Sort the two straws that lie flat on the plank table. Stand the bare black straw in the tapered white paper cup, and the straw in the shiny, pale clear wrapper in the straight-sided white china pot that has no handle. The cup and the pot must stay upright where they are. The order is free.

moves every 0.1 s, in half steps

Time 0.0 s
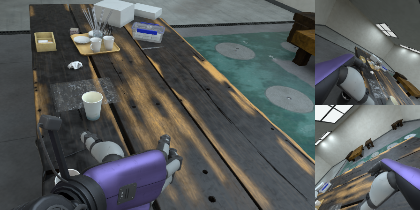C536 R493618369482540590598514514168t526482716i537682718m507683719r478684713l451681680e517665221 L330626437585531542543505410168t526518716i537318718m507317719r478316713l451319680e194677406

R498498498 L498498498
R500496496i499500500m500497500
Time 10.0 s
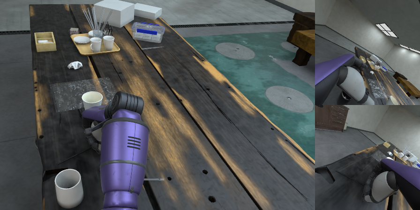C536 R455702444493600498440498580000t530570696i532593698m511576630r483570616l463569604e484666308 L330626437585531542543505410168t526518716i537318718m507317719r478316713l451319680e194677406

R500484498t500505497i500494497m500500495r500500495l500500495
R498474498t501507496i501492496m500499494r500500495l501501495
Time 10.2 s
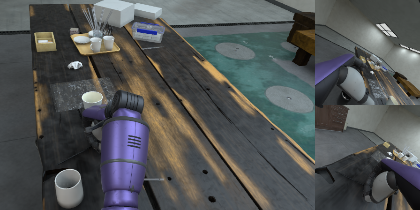C536 R455701444493600498440498580000t529570696i532593698m511576628r483570614l463569602e484666308 L330626437585531542543505410168t526518716i537318718m507317719r478316713l451319680e194677406

R498464498m500500494r500500495l502501496
R498456498t501508496i501492496m500500494r500500495l501501496
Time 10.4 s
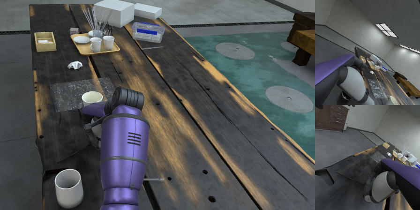C536 R455697444493600498440498580000t529570695i532592697m511576623r483570610l463569599e484664309 L330626437585531542543505410168t526518716i537318718m507317719r478316713l451319680e194677406

R498454498m500500494r500501495l501501496
R498468498m500500495r499501495l500501496
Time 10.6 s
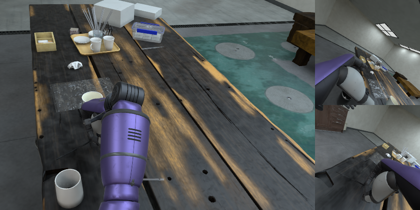C536 R455692444493600498440498580000t529570695i532592697m512576618r483570606l463570596e484662310 L330626437585531542543505410168t526518716i537318718m507317719r478316713l451319680e194677406

Rm500500495r499501495l500501496
Rt501508497m500500495r499501495l500501496
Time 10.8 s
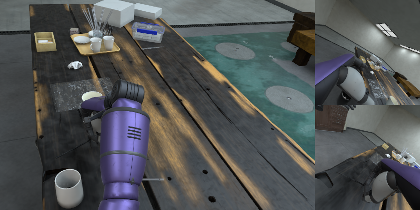C536 R455691444493600498440498580000t529570695i532592697m512576616r483571604l463571594e484661310 L330626437585531542543505410168t526518716i537318718m507317719r478316713l451319680e194677406

R500500498m500501495r500501496l500501496
Rm500501496r500502497l500501497
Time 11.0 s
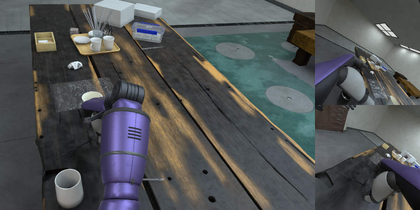C536 R455691444493600498440498580000t529570696i532592697m512576613r483571601l462572591e484661310 L330626437585531542543505410168t526518716i537318718m507317719r478316713l451319680e194677406

Rm499502497r500502498l500502498
R496484504504498498500e488486516
